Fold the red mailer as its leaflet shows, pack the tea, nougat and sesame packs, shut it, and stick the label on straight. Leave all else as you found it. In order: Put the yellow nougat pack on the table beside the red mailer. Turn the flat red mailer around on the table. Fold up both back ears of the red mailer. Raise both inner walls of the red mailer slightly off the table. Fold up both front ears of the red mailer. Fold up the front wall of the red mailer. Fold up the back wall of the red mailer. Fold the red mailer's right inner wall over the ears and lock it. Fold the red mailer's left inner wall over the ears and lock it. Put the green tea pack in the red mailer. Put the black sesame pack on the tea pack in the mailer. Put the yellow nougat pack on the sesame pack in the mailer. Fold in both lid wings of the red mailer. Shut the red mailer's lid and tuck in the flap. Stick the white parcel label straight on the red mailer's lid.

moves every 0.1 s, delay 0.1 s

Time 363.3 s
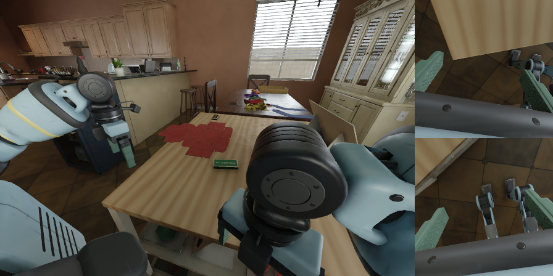C529 R524577274500600501576501435110e591534236 L436568337499600500577500436110e378548300 E541528

hold
R500498500 L500498500
R500492500e499501501 L500492500e499492499
R500485500e498498501 L500485500e499484499
R500479500e497493500 L500479499e500481500
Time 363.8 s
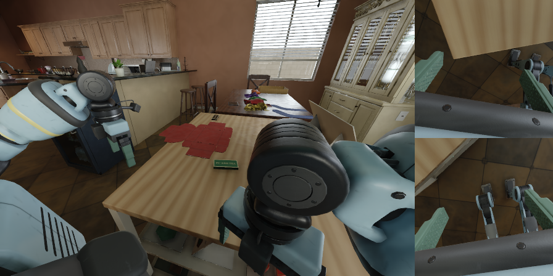C529 R524576274500600501576501435110e591536237 L437568337499600500577500436110e379548301 E541528

R500477500e496490500 L500477499e501482501
R500478500e497489500 L500478500e500482502
R500483500501500499500e497489499 L500482500500500500500e500483500
R500482500e497488499 L500482500e499483500
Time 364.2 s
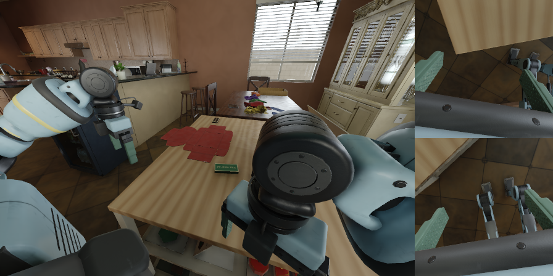C529 R526575276500600501576501435110e591539238 L438566339500600500577500436110e381547303 E541528

R500482500500500500500e498487499 L500483500e499482499
R500483500e498486499 L500483500e499482499
R500485500e498488499 L500484500e499484499
R500485500e498489499 L500484500e500485500
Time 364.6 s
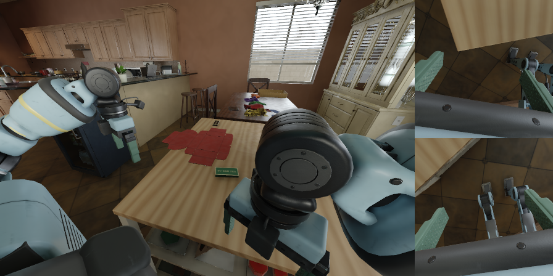C529 R527575278500600501576501435110e592541239 L439566341500600500577501436110e382547304 E541528

R500484500e498488499 L500484501e500485500
R500485500e498489499 L500485501e500485500
R500486500e498490499 L500486500e499486500
R500484500e497489499 L500485500e499485500
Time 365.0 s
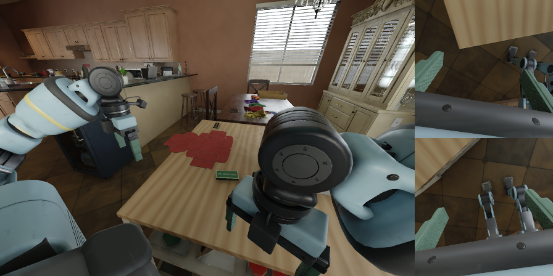C529 R528575279500600501576501435110e592543240 L440566342500600500577500436110e383547306 E541528

R500484500e497489499 L500484500e499482499
R500489500e498492498 L501489500e498481497
Re499501499
R500501500499500501500
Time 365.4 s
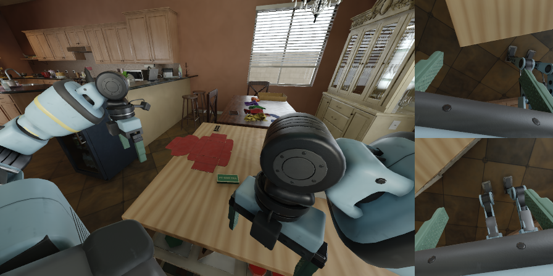C529 R530577281500600502576501435110e593547242 L442569344500600500577501436110e384549307 E541528

hold
hold
hold
R509502491e513491490
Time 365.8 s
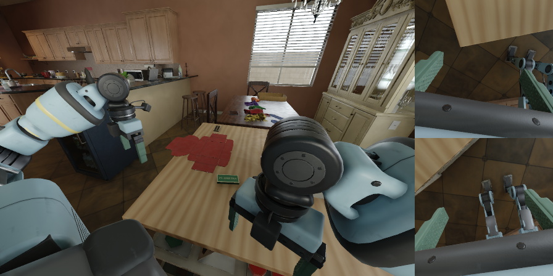C529 R530578281499600501576501435110e592549242 L442569344500600500577501436110e384548307 E541528

R520505481e525481479
R530507472e535476467
R534509467500500500500e536483462
R536510465e536496459
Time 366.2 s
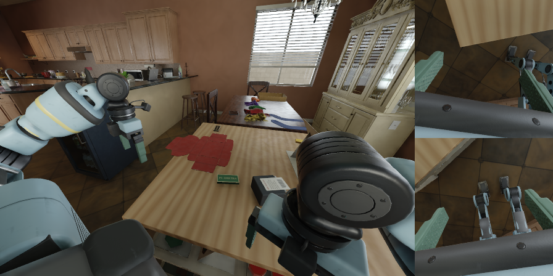C529 R541581271500600501576501435110e606541229 L442569344500600500577500436110e384548307 E541528

R536511465
R536511465
R536510465
R536510466
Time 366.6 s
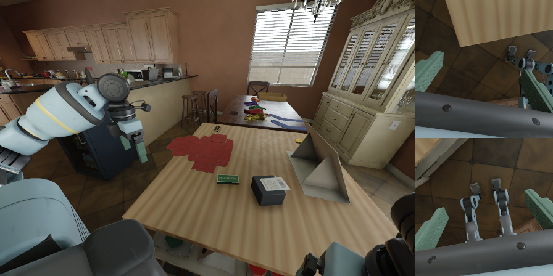C529 R557586256499600501576501435110e619545210 L442569344500600500577500436110e384548307 E541528

R537510465
R537511465
R536511465
R536510466
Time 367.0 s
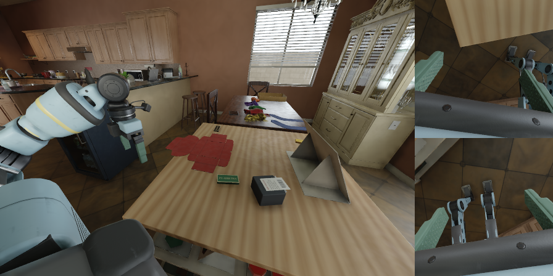C529 R574591241499600501576501435110e627550186 L442569344500600500577500436110e384548307 E541528

R536510466e503505439
R535510465e498501437
R536510465
R536510466499500500500
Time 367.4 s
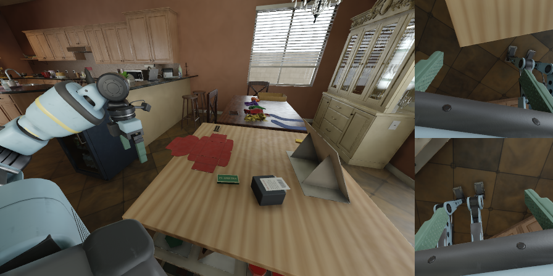C529 R590595226500600502576501435110e627552158 L442569344500600500577500436110e384548307 E541528

R535511466
R530508471
R523506478
R513503489
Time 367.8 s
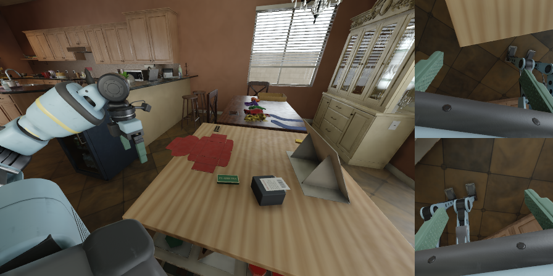C529 R603599213499600501576501435110e621552138 L442569344500600500577500436110e384548307 E541528

R504501497
hold
hold
R500500500 E498501
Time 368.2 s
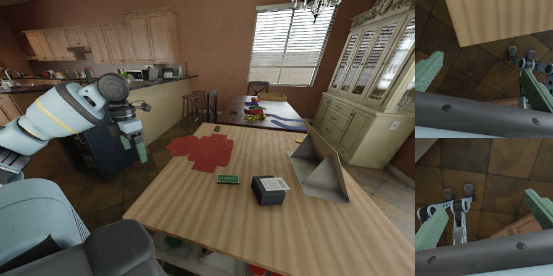C529 R604600212500600501576501435110e620552136 L442569344500600500577501436110e384548307 E541528

E481509
E453522
E423535
E408541
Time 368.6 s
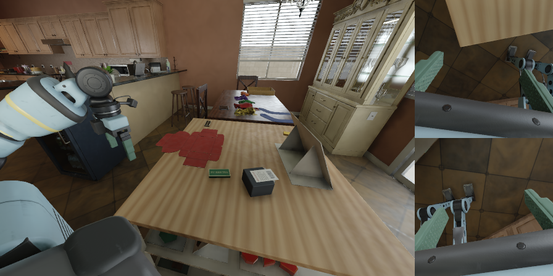C532 R605598224500600501583501444110e629551150 L430568337500600500583501445110e376546293 E534531

E415538
E443526
hold
hold
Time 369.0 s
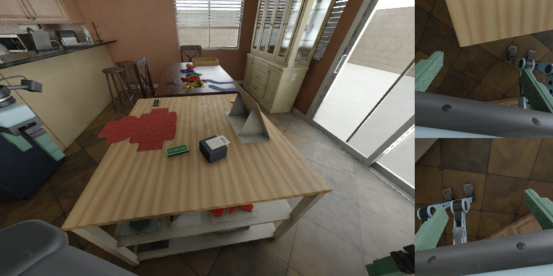C541 R599594258499600501597501475110e647547197 L396564306499600500597501476110e360543247 E515540

hold
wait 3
E498500
E483503
E455509
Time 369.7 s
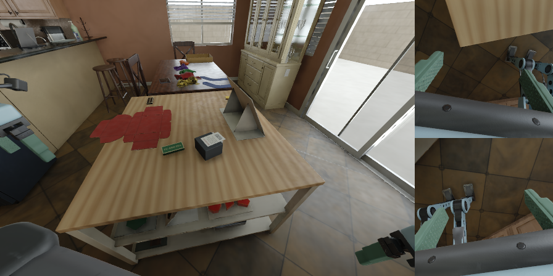C541 R598594260499600501597501477110e647547199 L395564304499600500597501478110e359542244 E514540

E421517
E395522
E386524
E396522
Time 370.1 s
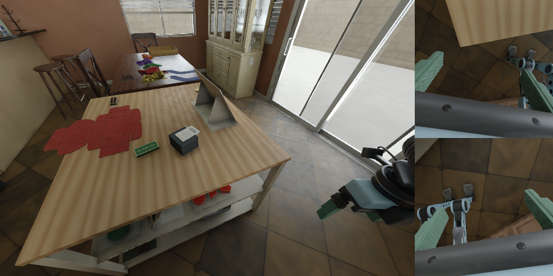C544 R586593283499600500600501503110e649546238 L378563273499600500600501504110e360541206 E499543

E424516
hold
hold
hold
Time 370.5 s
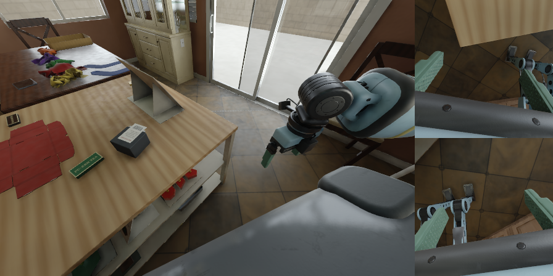C549 R559591310499600500592501540110e634544292 L370561223500600500591501541110e377539154 E477548

hold
hold
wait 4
L500500500500501500500
L500501500500502500500
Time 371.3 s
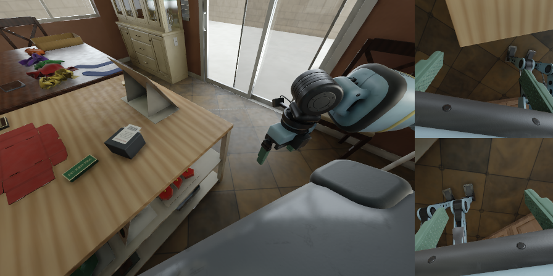C549 R558591311499600500591501541110e633544293 L370561221500600500591501542110e378539153 E476548

L500502500500502500500
L500502500500503500500
L500503500500504499500e499503501
L501503500500504499500e499504501
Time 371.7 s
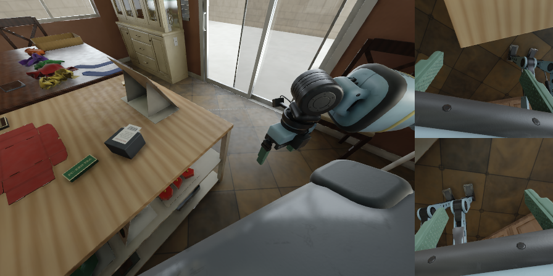C549 R558591311499600500591501541110e633544293 L370561221500600500592500538110e378539152 E476548

L501503501500504500500e499503500
L501504501500505500500e499502499
L501505500500506499500e499503499
L501505500501507499500e501503497
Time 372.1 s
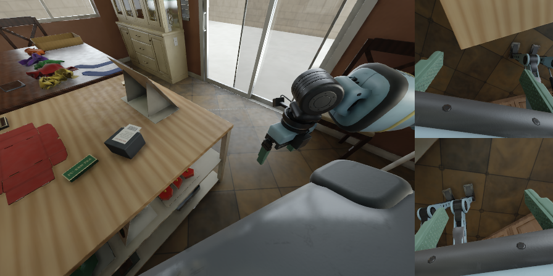C549 R558590311499600500591501541110e633544293 L370563221501600500595499530110e378541152 E476548

L501506501501508500500e500503499
L502507501501508500500e499503500
L502507502501509499500e499504500
L502507502501509499500e499504500
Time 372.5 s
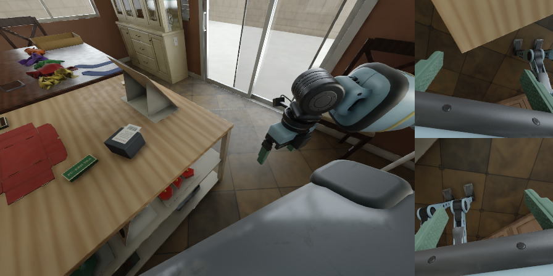C549 R558590311499600500591501541110e633543293 L371565222501600501598498520110e379541152 E476548

Re500501499 L502508502501510499500e500506500
Re500500499 L503508502501511499500e500506500
L503508503501511499500e501504501
Re500500499 L504509503501511499500e500506501
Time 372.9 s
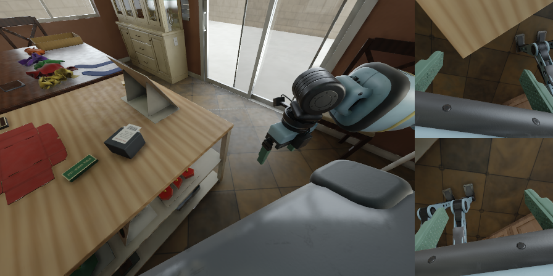C549 R558590311499600500591501541110e633544293 L372569223504600502600496502110e379544152 E476548

L505510503501512499500e501508501
L505509504502513499500e500506503
L505510505501514498500e500506502
L506510506502515498500e500507502
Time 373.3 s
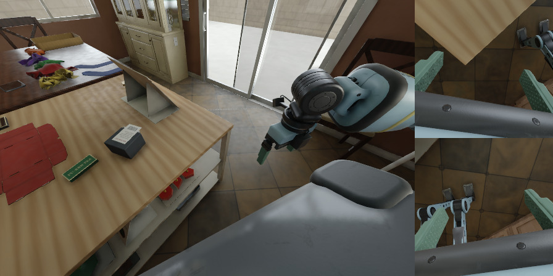C549 R558590311499600500591501541110e633544293 L374574225506600502598494482110e378547152 E476548

L507510507502515499500e499507504
L507511507502515499500e499508504
L508510507502516499500e499508504
L509509508503516499500e499508505
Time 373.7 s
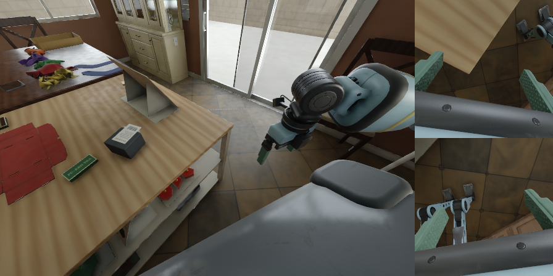C549 R558590311499600500591501541110e633544293 L377578228509600504591493459110e378551154 E476548

L509510509503517499500e499508504
L510510509503517499500e499508505
L510509510503518499500e498507507
L511510511503518499500e498508507
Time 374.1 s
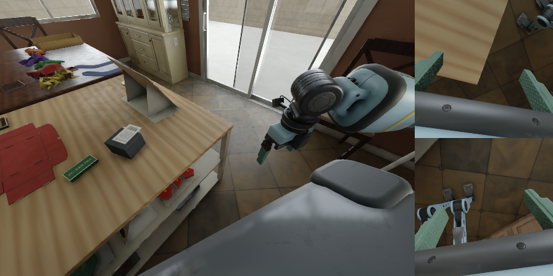C549 R558591311499600500591501541110e633544293 L382583232512599506577494437110e377554157 E476548

L511509511503518499500e498508509
L512508511503519500500e497504510
L513508511503520500500e497505509
L513507511503520500500e497506510
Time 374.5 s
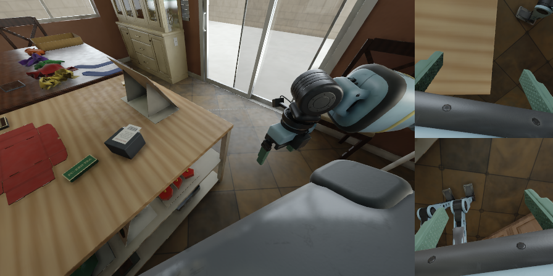C549 R558591311499600500591501541110e633544293 L386586236514599506559497419110e376555159 E476548

L513506511504519500500e498505510
L513507511503519500500e497503510
L513506511503520500500e497502511
L513505510503520501500e497502511
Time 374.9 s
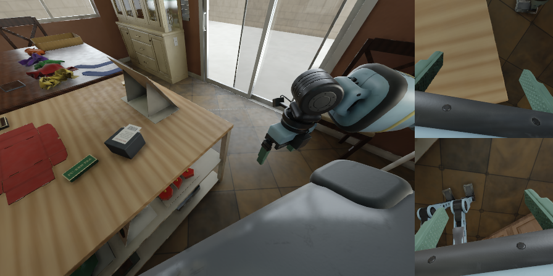C549 R558590311499600500591501541110e633544293 L393589242516599506529501404110e375557165 E476548

L513505510503519501500e497501511
L512505509503519501500e497499509
L512504509503519501500e497497509
L512504508503519502500e498497512
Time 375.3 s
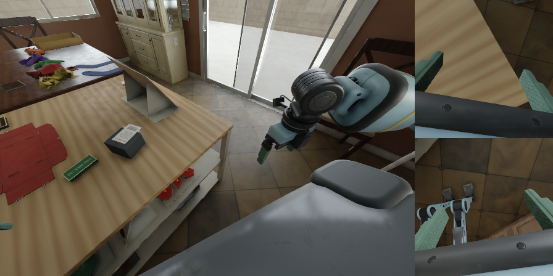C549 R558590311499600500591501541110e633544293 L398591246515599506499506400110e373557170 E476548

L511503508503519502500e498497512
L510503507502518502500e497496510
L510503505502517502500e498495511
L509502505502517502500e498494509
